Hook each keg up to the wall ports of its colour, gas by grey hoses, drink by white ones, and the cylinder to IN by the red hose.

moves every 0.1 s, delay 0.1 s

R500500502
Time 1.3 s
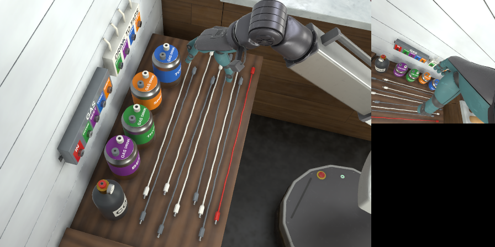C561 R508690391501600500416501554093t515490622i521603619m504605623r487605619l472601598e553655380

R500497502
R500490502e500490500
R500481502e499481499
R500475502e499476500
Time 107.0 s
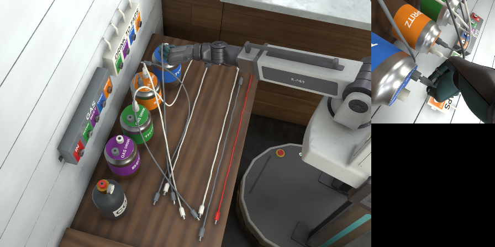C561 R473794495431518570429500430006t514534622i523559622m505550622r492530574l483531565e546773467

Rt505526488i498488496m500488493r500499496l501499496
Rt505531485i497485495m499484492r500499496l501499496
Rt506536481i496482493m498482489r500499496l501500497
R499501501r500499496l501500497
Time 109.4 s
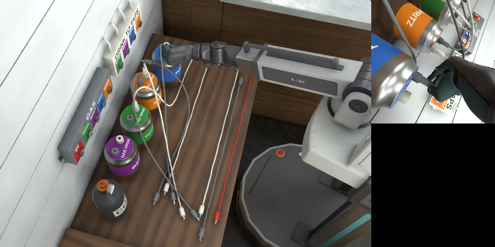C561 R472796496431518570429500430009t511534622i524560622m507556622r492529571l483531563e546774468

Rt505493500i500509501m499513500r500502506
Rt503495500i499503501m499504500r500501503l500501505
Rt502497500
Rt500501500
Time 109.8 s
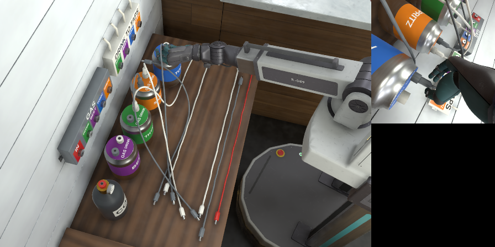C561 R472795495431518570429500430026t516526622i524567623m506567623r491532578l482532569e546774468

R500500501t499502500
R501500500t499500500i500501500m500501500l500500501
R505497496
R510495493501498500500
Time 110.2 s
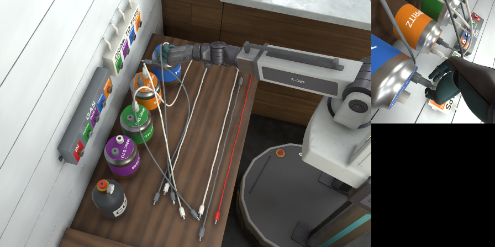C561 R473795495431518570429500430026t515527622i523568623m506568623r491532579l482532570e547773467

R517494492508494498500m500501500
R523495494515489495500
R524498501520486492500
R522502508522484490500
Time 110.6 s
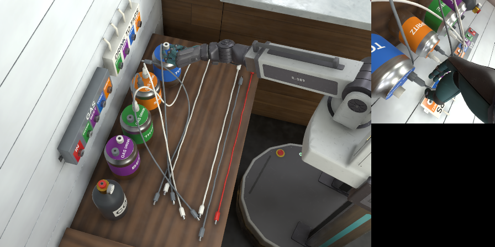C561 R482792492423510562440518422027t515526622i523568623m506569623r491532579l482532570e555770468

R521505513523483488500
R522506514522483487500
R523506515521483485500
R524506516520484484500
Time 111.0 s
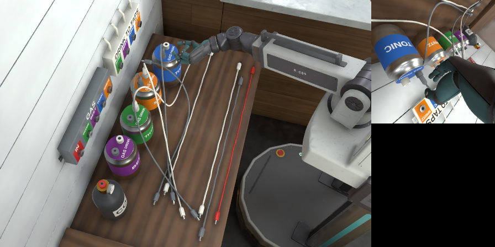C561 R491794495410508544467553422027t515526622i523568623m506569623r491532579l482532570e561765478

R523506517519484483500
R523507517518484481500
R523508517517485480500
R522508517517485479500
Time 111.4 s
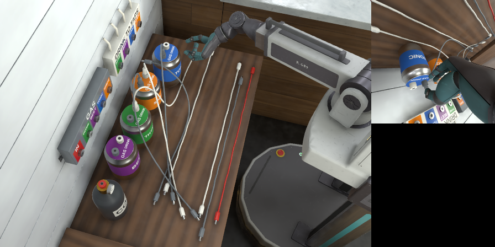C561 R501797501406523526501577436027t515526622i523568623m506569623r491532579l482532570e563757486

R521509518516485478500
R521509519514486476500
R520510519512487475500
R519511519512487474500
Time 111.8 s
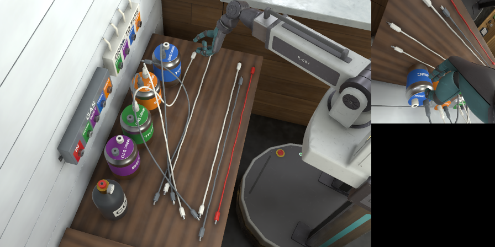C561 R511802507414549513539581457027t515526622i523568623m506569623r491532579l482532570e558751492

R518513519511488474500
R518515519509489473500
R517517520508490472500
R516519521508491471500
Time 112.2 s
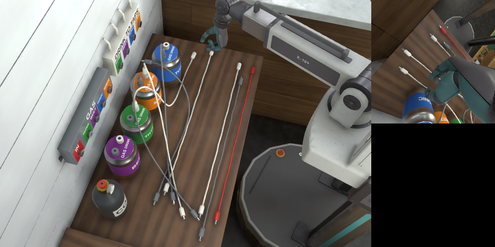C561 R520809515436577508574564477027t515526622i523568623m506569623r491532579l482532570e548750496

R515521521507492470500
R514524523506493469500
R513528524505494469500
R511532525504496470500
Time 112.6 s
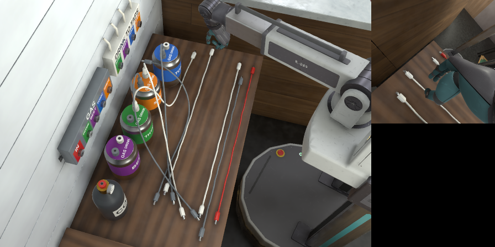C561 R528820524473596510596528490027t515526622i523568623m506569623r491532579l482532570e533760502

R501536525503496473500
R491537522502496477500
R489530516501497485500
R492518510500499493500
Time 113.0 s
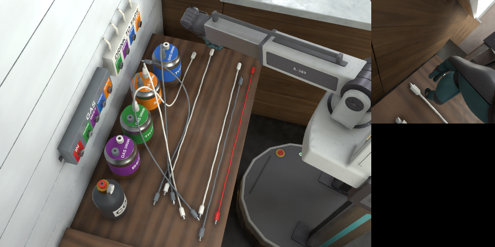C561 R528833532503599512600498496027t515526622i523568623m506569623r491532579l482532570e519775508

R497508505500500497500
hold
hold
hold
hold
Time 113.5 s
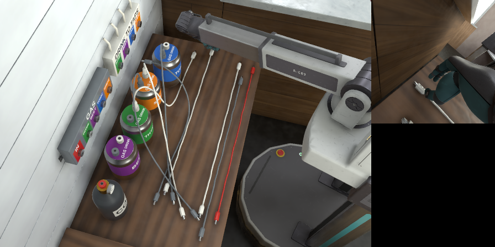C561 R527836534507599512600494496027t515526622i523568623m506569623r491532579l482532570e514781510

R499505503
R498511505
R498517507
R499521507
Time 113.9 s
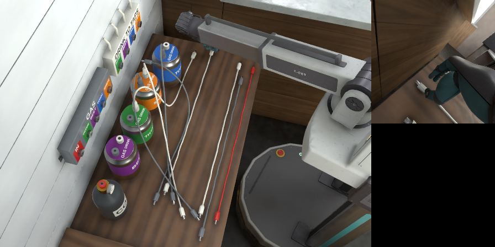C561 R527840535507599512600494496027t515526622i523568623m506569623r491532579l482532570e514785512

R499520505
R499516503
R500511502
R500507501
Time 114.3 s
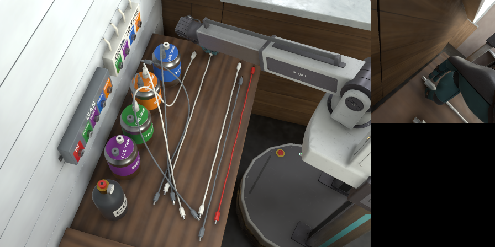C561 R527847537507599512600494496027t515526622i523568623m506569623r491532579l482532570e513790513

hold
hold
R500501500500501500500
Rt499500501
R500501501500500500500
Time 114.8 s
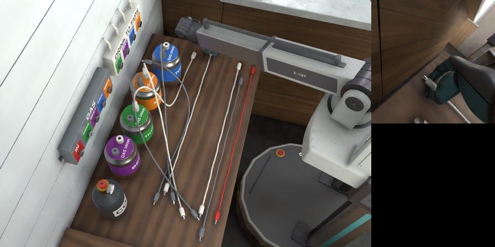C561 R527848537506599512600494495027t516527622i523568623m506569623r491532579l482532570e513792514

Rt499501501i500495500m500498500
R501502500500499500500t500504500i500492499m500495500
R501502500t500505500m500495500
Rt500506500i500494499m500495500
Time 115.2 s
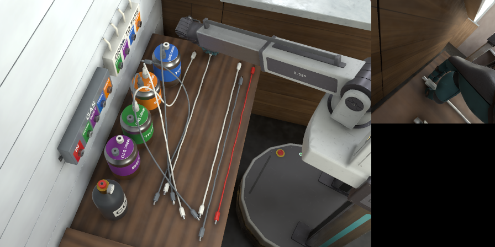C561 R527848537506599512600495496022t516528622i523562623m506566623r491532579l482532570e514791513

Rt499506500m500495500
Rt500501499i500501500m500495500
Rm500495500
Rm500495500
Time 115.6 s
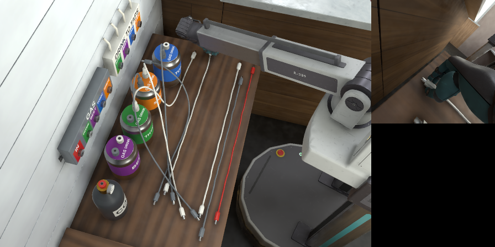C561 R527848537506599512600495496016t515529623i524561622m506560623r491532579l482532570e514791513

R501502501500499499500m500495500
Rt500502500i500499500m500499500
R499502501t500511497i499495499m500497498r500499497l500500499
Rt501520494i499491498m499493496r500499496l501499496
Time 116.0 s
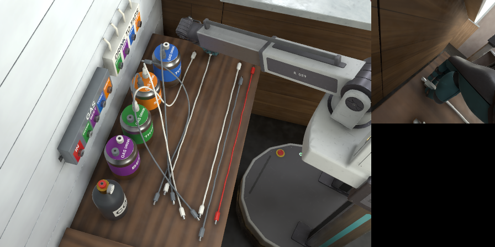C561 R527848537506599512600494497016t516529622i524562623m506556623r491532579l482532570e514792513

Rt502523491i498489497m499489494r500499496
Rr500499496l502499496
Rt503522491i498489497m499487494r500499496l502500496
R500501500r500499496l501500496
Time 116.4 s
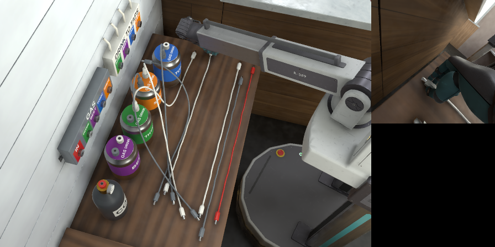C561 R527848537506599512600494497012t515532621i523560622m506557623r492530574l483531565e514792513

Rr500499496l501499496
Rr500499496l500499496
Rr500499496
Rr500499496l500500498
